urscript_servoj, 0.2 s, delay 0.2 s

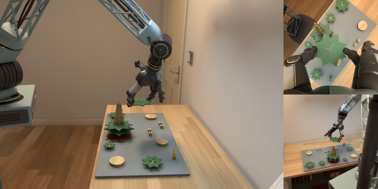R joints 38 31 20 104 12 63 -44, 624 -137 212, -13 42 -90, 95 30 0, 81, tips 0 -55 176, 30 108 170, 0 49 178, -30 106 170. Torso joints 553. Camera 265 -1040 529, 36 89 -29, 93 -37 3
servoj([0.6597, 0.5411, 0.3422, 1.8068, 0.2053, 1.1023, -0.7639])
rq_move(119)
set_thumb([0.000, -0.055, 0.176])
set_index([0.030, 0.108, 0.170])
set_middle([0.000, 0.049, 0.178])
set_ring([-0.030, 0.106, 0.170])
set_torso([0.553])

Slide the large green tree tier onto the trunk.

servoj([0.6779, 0.3660, 0.3593, 2.0388, 0.3295, 0.9992, -0.6859])
rq_move(144)
set_thumb([0.000, -0.050, 0.176])
set_index([0.030, 0.114, 0.165])
set_middle([0.000, 0.044, 0.178])
